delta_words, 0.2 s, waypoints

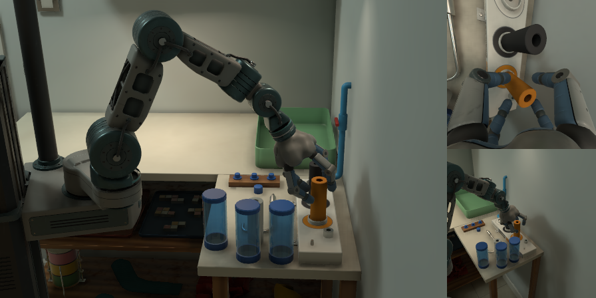R 211 679 1321, 50 87 0, 63 -36 -68, 64, tips 0 -41 157, 41 0 158, 0 41 157, -42 0 158. Base. Camera 812, -1 40 92, 100 3 0

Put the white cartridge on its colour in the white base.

R left 19 up 27 near 4 cw 1 tipleft 2 close 7t500504499i493500498m500494499r507500498 B500500500
